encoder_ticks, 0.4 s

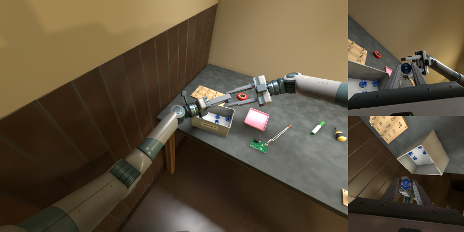R joints 79 57 -102 69 -17 58 -130, 693 -330 1003, 21 86 -46, -89 -2 -45, 50. L joints 38 -10 -40 62 101 -33 -18, 695 -310 1007, 30 -95 4, -45 -11 89, 36. Torso joints 790. Camera 136 -10 1515, 68 -6 -74, -9 -100 0
2952,2700,883,2835,1850,2709,563,50,2480,1937,1596,2749,3193,1674,1841,36,790

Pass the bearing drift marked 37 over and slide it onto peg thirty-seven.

2949,2699,884,2833,1851,2710,562,26,2480,1937,1596,2749,3193,1674,1841,26,790
